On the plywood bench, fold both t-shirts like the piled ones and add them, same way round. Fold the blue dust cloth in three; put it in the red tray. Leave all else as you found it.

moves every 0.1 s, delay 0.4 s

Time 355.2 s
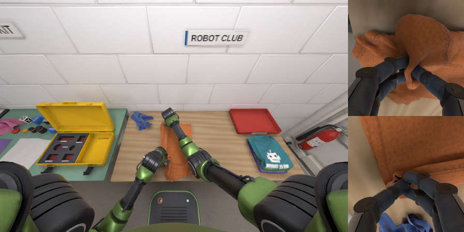C552 R493703385483598504485501401000t500496646i512506648m488501646e537644288 L495698308527596500496501600000t500514645i512498646m488498646e434655219 E500552

L508506498501500498500
hold
R501499499500500500500
hold
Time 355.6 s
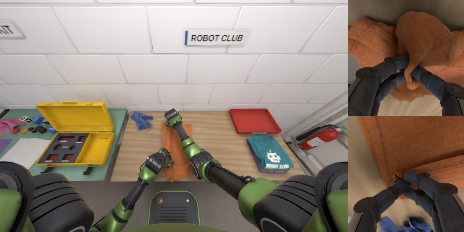C552 R496704385480598504485501401000t500496646i512506648m488501646e540645287 L501702308533594499497502600000t500514645i512498646m488498646e434656220 E500552

L500500499
hold
hold
hold
hold
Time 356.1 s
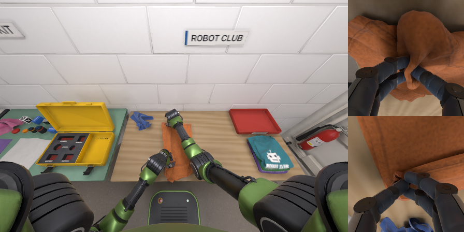C552 R496705385479598504485501401000t500496646i512506648m488501646e540646287 L503703307534594500497501600000t500514645i512498646m488498646e433656220 E500552

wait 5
R499499499 L496501499500500501500
L491503499499500503500
R497500499 L484505499499500505500
R497500500500500499500 L479506499499499507500
R496500500 L476507499500499508500
R496499500 L475506500500499509500
R497500499500500499500 L474505500500499509500
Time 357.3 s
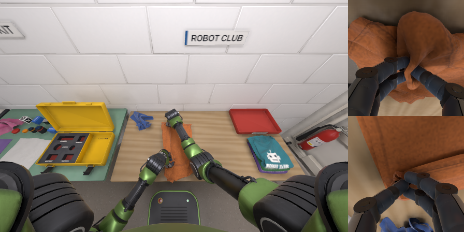C552 R496705385479598504485501401000t500496646i512506648m488501646e540646287 L500704308532595499497502600000t500514645i512498646m488498646e433655220 E500552

R497499499 L474504500500499508500
R497499499 L473503500500499508500
R497499500 L473502500500500508500
R496499500500500499500 L473502500500500508500
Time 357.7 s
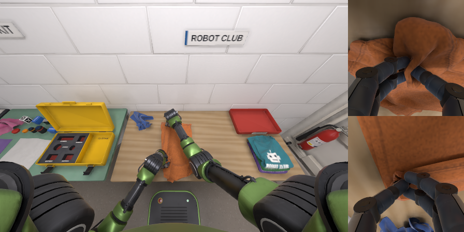C552 R494705386481598504485501401000t500496646i512506648m488501646e539645288 L492706308523597500496501600000t500514645i512498646m488498646e434655218 E500552

R496499500 L473502500500499507500
R496499499 L473501500500499507500
R497499499 L474501500500499506500
R498499499 L478500500500499505500
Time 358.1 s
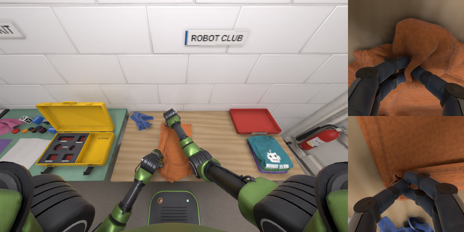C552 R493705386481598504485501401000t500496646i512506648m488501646e538644288 L483707308514599500495501600000t500514645i512498646m488499646e435654215 E500552

R499499500 L483500500500499504500
R499499500500500499500 L490500500500500503500
hold
R500499499
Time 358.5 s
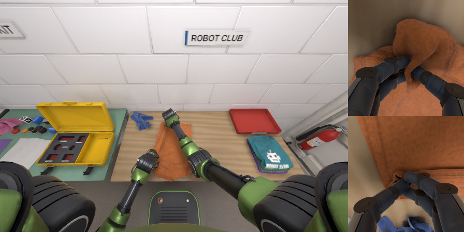C552 R492705386482598504485501401000t500496646i512506648m488501646e537644289 L475708309508600500494501600000t500514645i512498646m488499646e436654213 E500552

L500499499
hold
hold
hold
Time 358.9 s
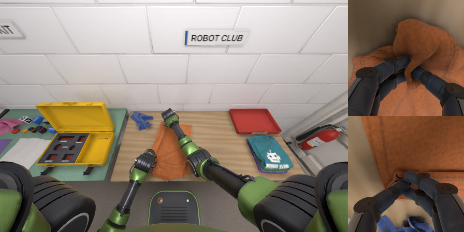C552 R491705386483598503485501401000t500496646i512506648m488501646e537643289 L471708309506600500494501600000t500514645i512498646m488499646e437653211 E500552

L500494501t500486494i500509495m500509495
L500488504t500496498i500496499m500496499
L500488504t500509500i500482500m500481500
Lt500513501i500478501m500477501
L500497500t500515501i500480500m500479500
Lt500508500i500489500m500489500
Lt500503500i500496500
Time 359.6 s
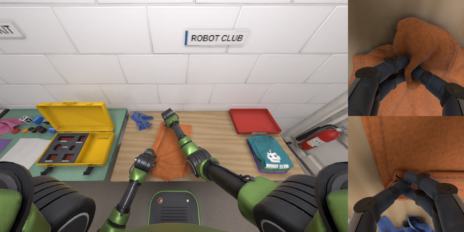C552 R491705386483598503485501401000t500496646i512506648m488501646e537643289 L471706310505600500494501600000t500514645i512496646m488497646e438654212 E500552

hold
Lt500499500
hold
hold
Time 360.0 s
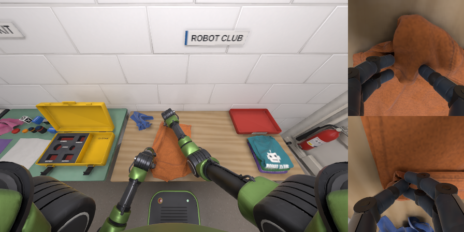C552 R491705386483598504485501401000t500496646i512506648m488501645e537643289 L471704310505600500494501600036t500528645i512475646m488475646e438654212 E500552

L503506498501499500500
L505512498
L505512498
hold
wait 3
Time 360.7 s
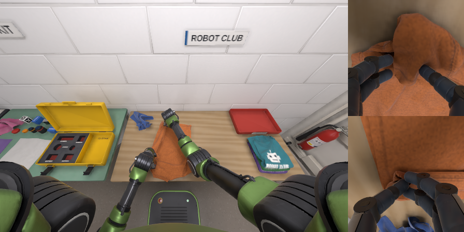C552 R491705386483598504485501401000t500496646i512506648m488501645e537643289 L472707310505600500493500600036t500527645i512474646m488474646e437654212 E500552

Lt500496500i500505500m500504500
hold
Lt500496500m500504500
Lt500496500i500505500m500504500
Lt500496500m500504500
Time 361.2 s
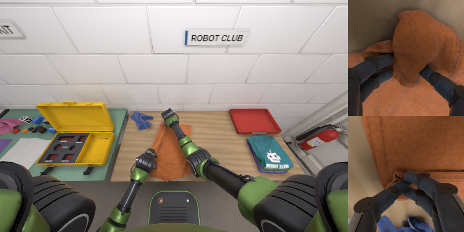C552 R491705386483598504485501401000t500496646i512506648m488501645e537643289 L472708310505600500493500600035t500526645i512475646m488474646e437654212 E500552

Lt500496500i500505500m500504500
Lt500496500i500505500m500504500
Lt500496500i500505500m500504500
Lt500496500i500505500m500504500
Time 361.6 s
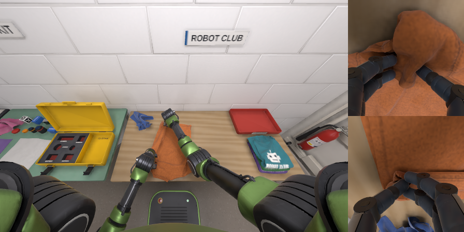C552 R491705386483598504485501401000t500496646i512506648m488501645e537643289 L472708310505600500493500600025t500522645i512480646m488479646e437654212 E500552

Lt500495500i500505500m500504500
Lt500495500i500505500m500504500
Lt500495500i500505500m500504500
Lt500495500i500505500m500504500
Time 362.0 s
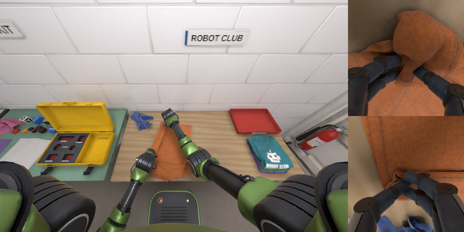C552 R491705386483598504485501401000t500496646i512506648m488501645e537643289 L472708310505600500493500600016t500518645i512485647m488483646e437654212 E500552

Lt500495500i500505500m500504500
Lt500494500i500506500m500505500
Lt500493499i500506499m500505500
Lt500497499i500507499m500506500
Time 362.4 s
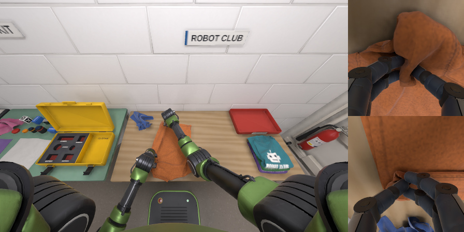C552 R491705386483598503485501401000t500496646i512506648m488501645e537643289 L472708310505600500493500600007t500513646i512490647m488488646e437654212 E500552

Li500507499m500506500
Li500503498m500507499
Lt500495498i500504498
Lt500488495i500509496m500507496
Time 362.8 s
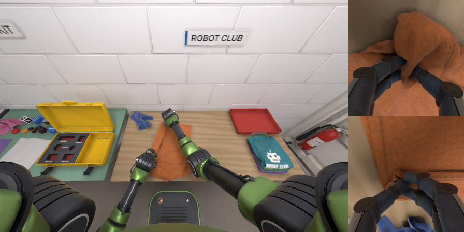C552 R491705386483598503485501401000t500496646i512506648m488501646e537643289 L472708310505600500493500600002t500511647i512493648m488491647e437654212 E500552

Lt500482492i500514494m500511494
Lt500478489i500517492m500515492
Lm500514493
hold
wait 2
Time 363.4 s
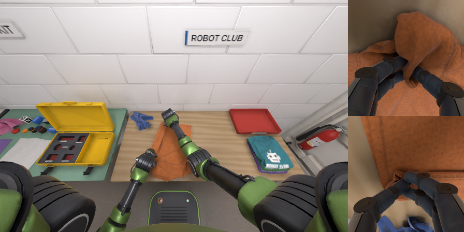C552 R491705386483598503485501401000t500496646i512506648m488501646e537643289 L472708310505600500493500600000t500511646i512495648m488495647e437654212 E500552

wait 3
L502495499
L503491499500501499500
L506484499
L507480499500502498500
L509478499500502497500
L509477500500503497500
L507480500500502497500
L506484500
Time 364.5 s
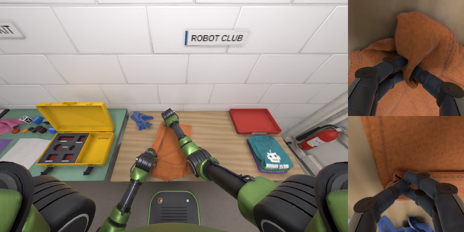C552 R491705386483598503485501401000t500496646i512506648m488501646e537643289 L473706310506600500494500600000t500511646i512495648m488495647e437654213 E500552

hold
hold
hold
hold
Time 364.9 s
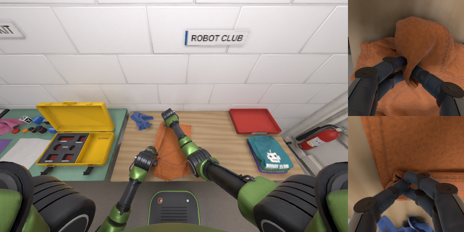C552 R491705386483598503485501401000t500496646i512506648m488501646e537643289 L475699310509600500496500600000t500511646i512495648m488495647e437654214 E500552

hold
R505505500500500499500
R508510501500501497500
R508510501
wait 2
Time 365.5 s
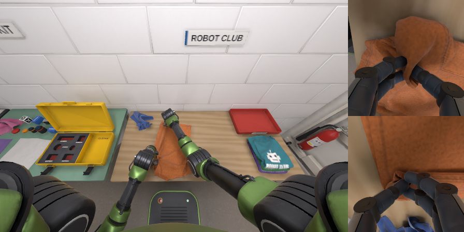C552 R491705386483598503485501401000t500496646i512506648m488501646e537643289 L476696310510599500497500600000t500511646i512495648m488495647e438654214 E500552

hold
hold
Rt500516491i500485493m500492496
Rt500503496i500497496m500503499
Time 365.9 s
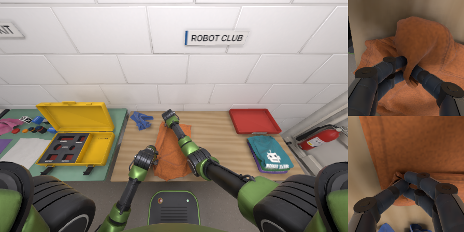C552 R493708386485599503484501401000t500496646i512506648m488501646e537643290 L476696310510599500497500600000t500511646i512495648m488495647e438654214 E500552

Rt500488499i500510499m500515501
Rt500483500i500514499m500518501
Rt500482501i500515500m500516501
Rt500491500i500508500
Rt500497500
Rm500501500
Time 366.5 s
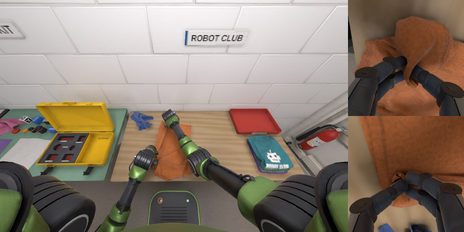C552 R494708386486599503484501401002t500490645i512510646m488509646e537643290 L476696310510599500497500600000t500511646i512495648m488495647e438654214 E500552

hold
Rt500504499i500497499m500497499
Rt500507498i500494499m500494499
Rt500500501i500500501m500500501
Rt500497501i500502501m500502501
hold
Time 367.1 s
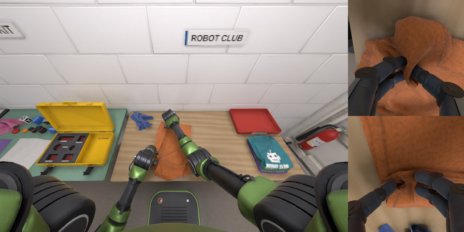C552 R494708386486599503484501401026t500478645i512521646m488521646e537643290 L476696310510599500497500600000t500511646i512495648m488495647e438654214 E500552

hold
hold
hold
R502489499t500501500i500499500m500499500
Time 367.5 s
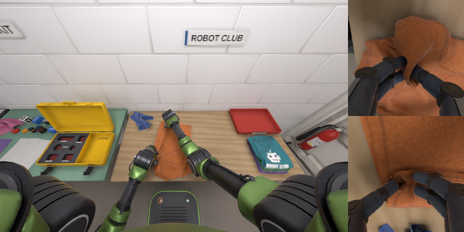C552 R494708386486599503484501401023t500479645i512520647m488519647e537643290 L476696310510599500497500600000t500511646i512495648m488495647e438654214 E500552

R504479497500501502500t500507498i500494498m500494498
R508469489500501505500t500514495i500489496m500489496
R512467478500502508500t500517493i500486495m500487495
R515472464500503509500t500498501i500502501m500502501
R517480453499503509500t500499501i500500501m500501501
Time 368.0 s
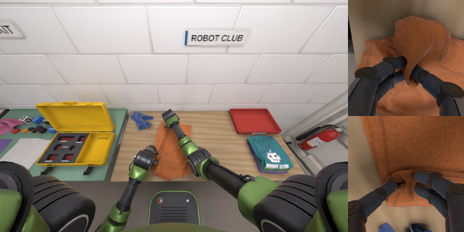C552 R494707386486599504484501401024t500479645i512520647m488520647e537643290 L476696310510599500497500600000t500511646i512495648m488495647e438654214 E500552

R516488446498504508500t500491505i500506504m500506504
R515493443498503507500i500503502m500503502
R513496442498504507500 L500499499
R511497442498503507500
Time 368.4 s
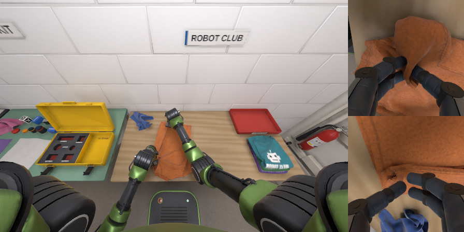C552 R497697379478597505482500402005t500489642i512512644m488512644e541648282 L476696310510599500497500600000t500511646i512495648m488495647e438654214 E500552

R509498441498504508500i500501500
R507499441498503508500
R504502441498503508500
R500505442497503509500
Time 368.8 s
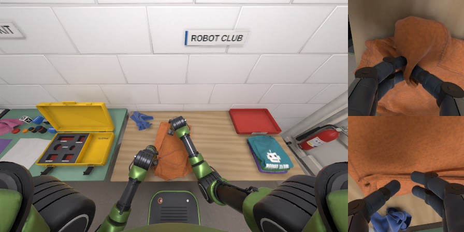C552 R502694358469595504477497403015t500483646i512515647m488515646e551657262 L476696310510599500497500600000t500511646i512495648m488495647e438654214 E500552

R497509443496504509500
R495512444496504509500
R492516444496503509500
R490518447496502509500
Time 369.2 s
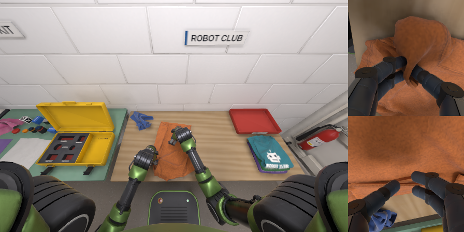C552 R502695339460592504474493404015t500483646i512516647m488515646e559660245 L476696310510599500496500600000t500511646i512495648m488495647e438654214 E500552

R491517456496502507500
R492513467497502506500
R495508480
hold
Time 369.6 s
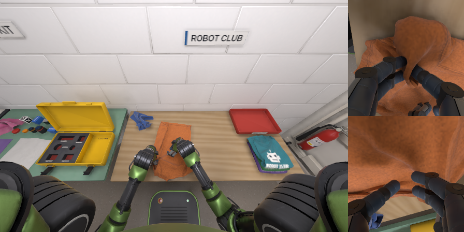C552 R500699321451587502471486405015t500483646i512516647m488515646e567659231 L476696311510599500496500600000t500511646i512495648m488495647e438655215 E500552

hold
hold
hold
hold
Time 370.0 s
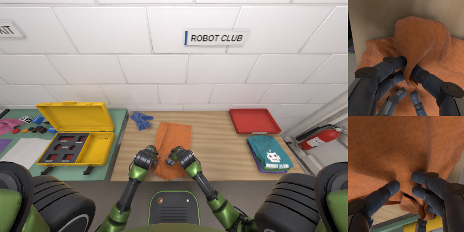C552 R497703313447585501470483406015t500483646i512516647m488515646e571658226 L476696311510599500496500600000t500511646i512495648m488495647e437655215 E500552

hold
R500500500
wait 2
R497503499500500499500
R494506498
R489511497499500498500
R487513497499500497500
R488513497
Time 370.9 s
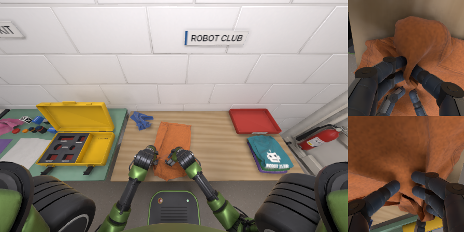C552 R497703313447585501470482406015t500483646i512516647m488515646e572658226 L476696311510599500496500600000t500511646i512495648m488495647e437655215 E500552

R490510497500499498500
hold
R497502499
R499501499500500500500
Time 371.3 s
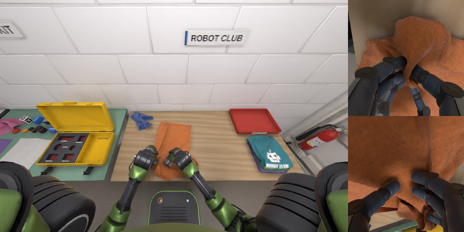C552 R494707312449586500470482406015t500483646i512516647m488515646e571658228 L476696311510599500496500600000t500511646i512495648m488495647e437655215 E500552

hold
hold
hold
hold
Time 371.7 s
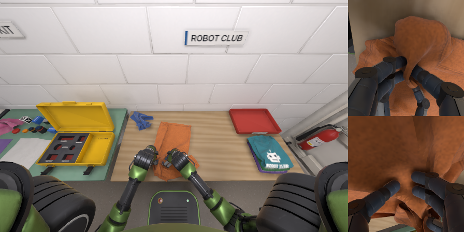C552 R492709312450587500470483406015t500483646i512516647m488515646e571659230 L476696311510599500497500600000t500511646i512495648m488495647e438655215 E500552

R501501500
R501503500
R500504499
R500504499
R500504499
R500504500
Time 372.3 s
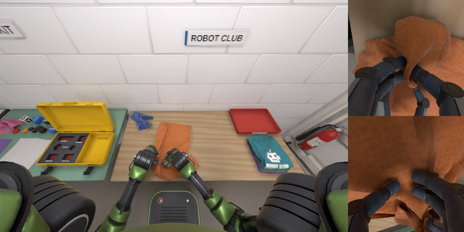C552 R492709312450587500470483406015t500483646i512516647m488515646e571659230 L476696311510599500496500600000t500511646i512495648m488495647e438655215 E500552

R500504500
R500504499
R500500499
hold
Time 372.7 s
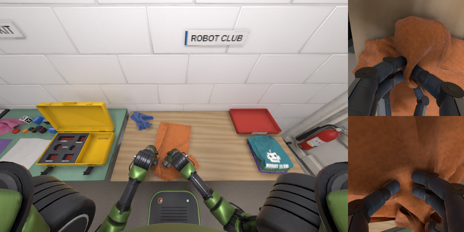C552 R492711312450587500470483406015t500483646i512516647m488515646e571659230 L476696311510599500497500600000t500511646i512495648m488495647e438655215 E500552

hold
Rt500499500
Rt500498500
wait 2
R501500499t500499501 L499498500
